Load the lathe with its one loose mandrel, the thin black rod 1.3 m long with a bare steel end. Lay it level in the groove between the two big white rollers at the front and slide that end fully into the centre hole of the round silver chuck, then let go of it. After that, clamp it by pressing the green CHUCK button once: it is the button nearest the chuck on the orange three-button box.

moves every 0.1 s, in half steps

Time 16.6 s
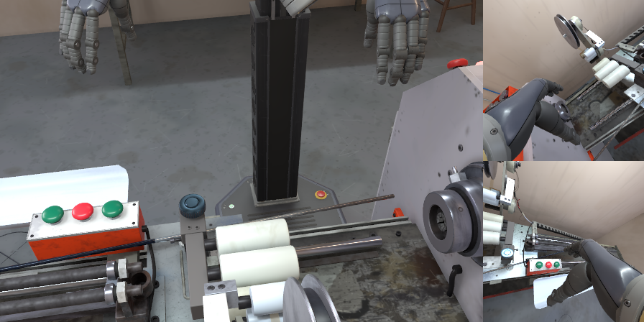C542 R437595426501600498457498410096t515488623i521606624m504606625r487607622l472604602e403584501 L545596417496600496498504600096t515512623i521394624m504394625r487393622l472396602e521597494

R503498503 L503498503
Rt507504501i500503499m500501500
Rt537527501i501509496m500509499r500504499
Rt558557487i503525486m500522495r499513495l497504497
Rt550582467i505530479m500539482r497528485l494509493
Rt510587453i505527478m500535479r496531480l490516486
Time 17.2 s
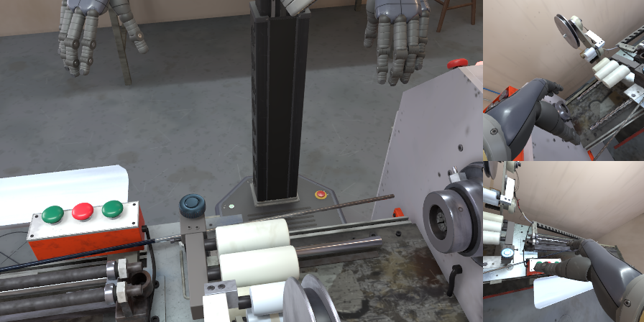C542 R437595426501600498457498410073t575540612i524627613m504631619r486621616l470607601e403584501 L545596417497600497498503600096t515512623i521394624m504394625r487393622l472396602e521597493

Rt485561464i503516485r496521484l491516485
Ri501505494l494508492
Rt489509495i500500499m501501499l498503497
Ri498481512m501489509r500496504l499503497
Rt502498502i497458512m501464516r502477513l501491505
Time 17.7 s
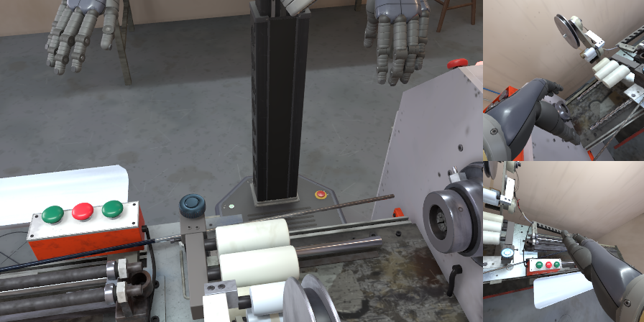C542 R437595426501600498457498410026t559601576i526635605m504649606r482641601l461620589e403584501 L545596417497600497498503600096t515512623i521394624m504394625r487393622l472396602e521597493

Rt505495503i497449503m500446509r503453513l504471510
Rt505495503i498462493m500450497r503450503l506456504
Rm500470493r502463494l505464496
Ri500494496m500488496
Rm500495499r501493496
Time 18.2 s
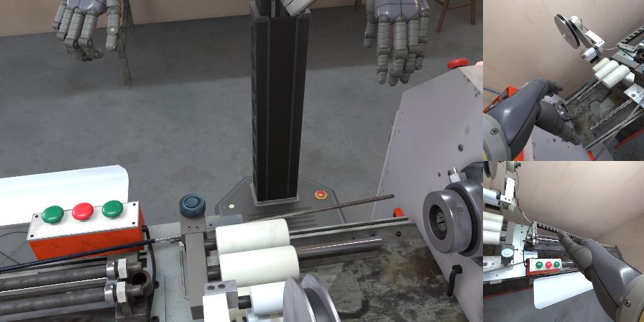C542 R437595426501600498457498410000t564596579i523581605m505586612r486581608l467572594e403584501 L545596417497600497498503600096t515512623i521394624m504394625r487393622l472396602e521597493

Rm500498499r500497497l501496497
R513512500498498501500 L506498501
R530532496497494503500 L510494500497502500500
R546552491495492504500 L516490497496502501500
R560566488495490504500 L520488496494502499500
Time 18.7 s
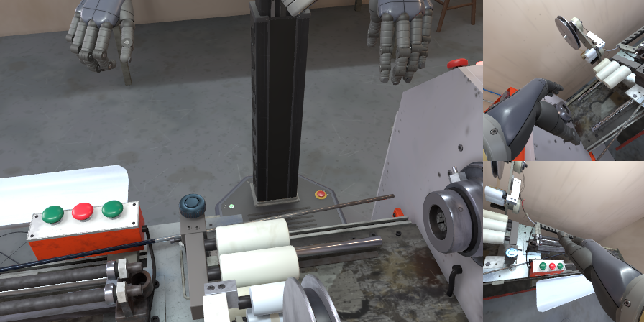C542 R443601424499600496461496408000t565596579i523580605m505584611r486578605l469568591e404589499 L547595416496600495499505600096t515512623i521394624m504394625r487393622l472396602e522597493

R568574489495486504500e513538481 L523486497494504499500
R571578489494486505500e516536479 L522486498494504499500
R573580492494486505500e519538476 L522486498494504499500
R575580493494486505500e523540474 L522484495494502499500
R576580495494486505500e525542474 L525484495493502501500
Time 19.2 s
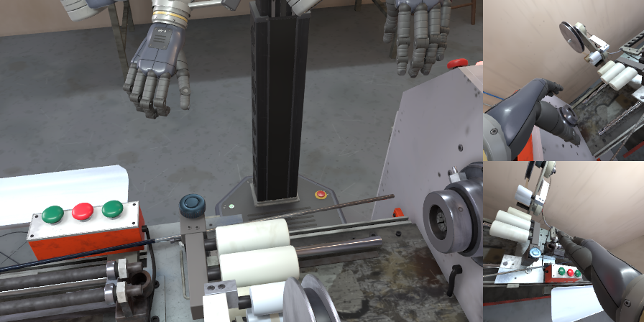C542 R461623421496599491473490404000t565596580i523580605m505584611r486578605l468568591e408599493 L552591414497599490502510599096t515512623i521394624m504394625r487393622l472396602e524595490

R578578498494484505500e529538472 L526484494493504501500
R580576500494484505500 L528482493493506501500
R579576502492486506500 L528482493493504501500
R581576504492486506500 L526482494493504501500
R582574508493484503500e540532470 L527482496494504499500
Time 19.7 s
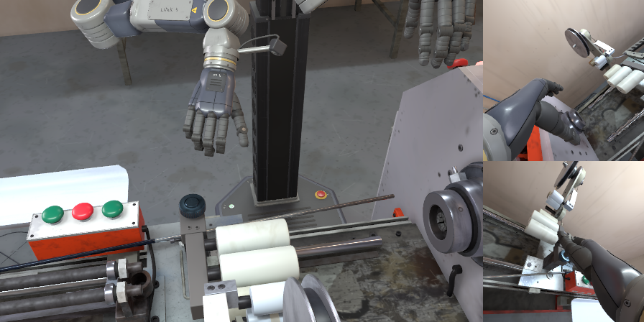C542 R483644420492598484487483402000t565596580i523580605m505584611r486578605l468568591e418610485 L559587411496599484506517598096t515512623i521394624m504394625r487393622l472396602e527592486

R581572511493482503500 L525482495494504499500
R581570514493482503500 L525484495493504501500
R584568517493480503500 L525486495492504499500
R585568519491480505500e549532475 L523486494493504498500
R586568523491480505500e554528474 L522486495494502499500
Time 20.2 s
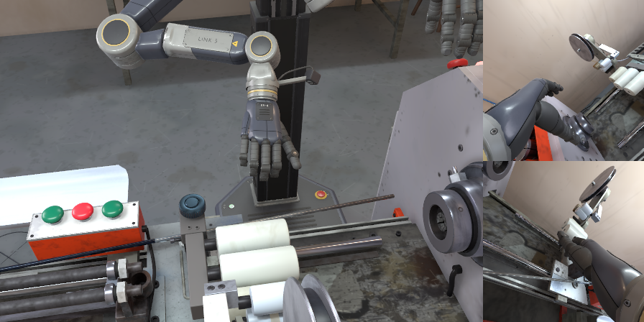C542 R505664424492597476506476403000t565596580i523580605m505584611r486578605l468568591e430619478 L565583409496597478510522597096t515512623i521394624m504394625r487393622l472396602e531590482

R587564525493478503500e558530479 L520486496496502501500
R585562529493478503500e559532483 L519486498496502501500
R585560531491480505500e563532485 L517488499494504499500
R583556533493480503500e565530488 L517490499
R582552534493480503500e563526492 L516490497496502501500
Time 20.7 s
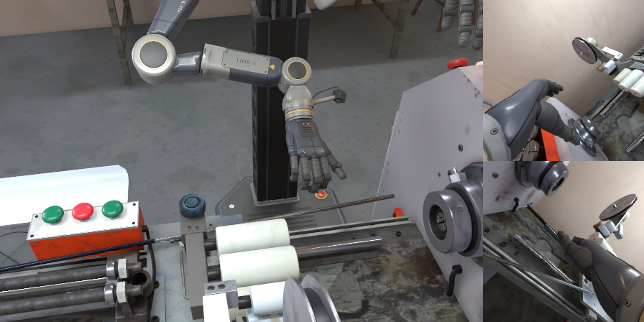C542 R528681431493594467525470408000t565596580i523580605m505584611r486578605l468568591e446628474 L570580407496596474513526596096t515512623i521394624m504394625r487393622l472396602e534588480

R573546533493482503500e557522495 L514490499496502501500
R564540531494484502500e552518497 L514490499497502500500
R551532525496488501500 L512492498497502500500
R540524521496490501500 L510492500497502500500
R528516516 L506494501497502500500
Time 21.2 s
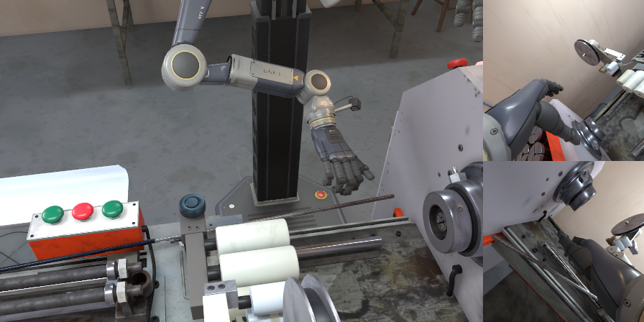C542 R544691438496592462538466414000t565596580i523580605m505584611r486578605l468568591e460633474 L573577406495596471515529595096t515512623i521394624m504394625r487393622l472396602e536586478

hold
hold
R498498501500498500500
hold
R500498503
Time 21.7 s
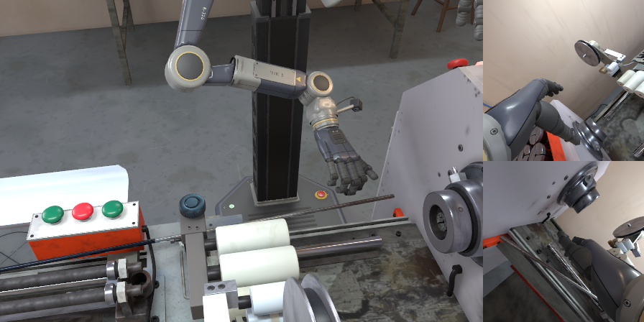C542 R546692439496592461540466415000t565596580i523580605m505584611r486578605l468568591e461633474 L573577406495596471515530594096t515512623i521394624m504394625r487393622l472396602e536586478

hold
L503498503
R500498503 L502498506
hold
R500498503
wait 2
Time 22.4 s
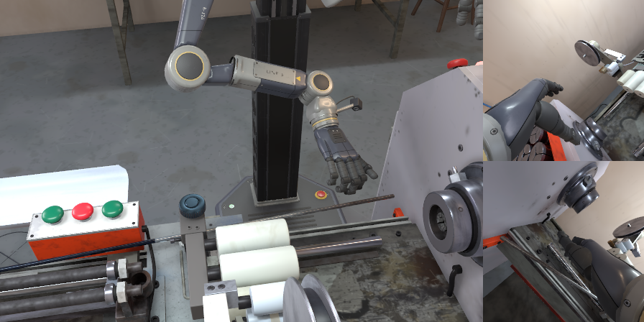C542 R546692439496592461540466415000t565596580i523580605m505584611r486578605l468568591e461633474 L574577406495596471515530594096t515512623i521394624m504394625r487393622l472396602e536586478

R499512496
R497526490
R494536487
R492540484502502499500e506502501
R492542484e507502499
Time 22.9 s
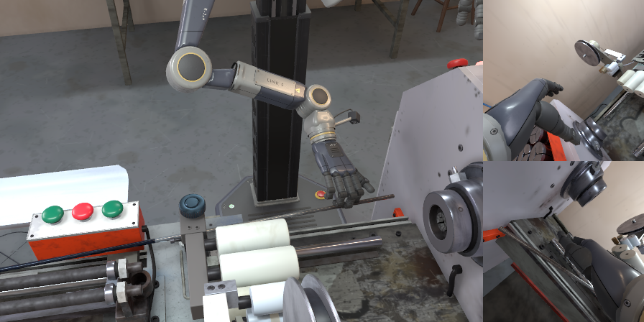C542 R544701435496592462539466414000t565596580i523580605m505584611r486578605l468568591e461634475 L574577406495596471515530594096t515512623i521394624m504394625r487393622l472396602e536586478

R493542485499500498500e508506504
R492540491e506508508
R492534496e506506508
R493528503
R494522505
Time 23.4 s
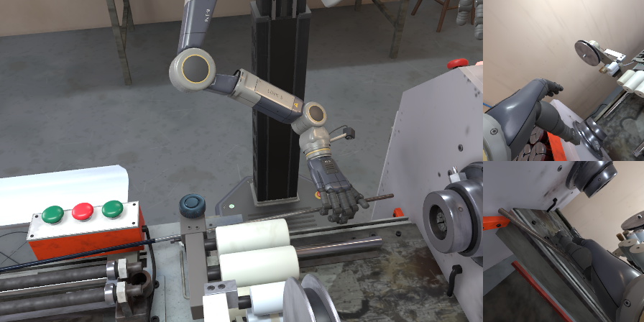C542 R542710434497592461539466415000t565596580i523580605m505584611r486578605l468569591e463636477 L574577406495596471515530594096t515512623i521394624m504394625r487393622l472396602e536586478

R497512505
hold
hold
Ri500487493m500486492r501486492
hold
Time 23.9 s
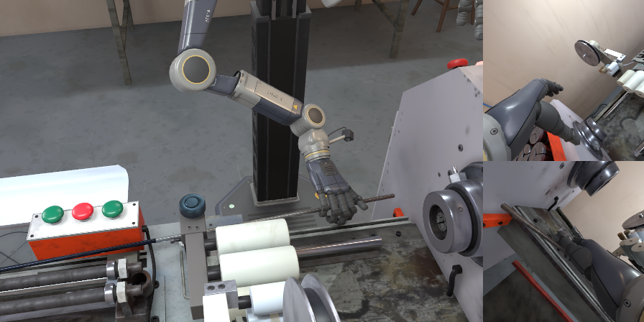C542 R542711434497592462539466415000t565596580i523573601m505576607r487570601l469569591e463637477 L574577406495596471515530594096t515512623i521394624m504394625r487393622l472396602e536586478

Ri499488492m500486492r501487492
Ri499490491m500489490r501490490
Ri500491491m500490490r500491490
Ri500492490m500491489r500492489
Ri500500501m500493489r500494489
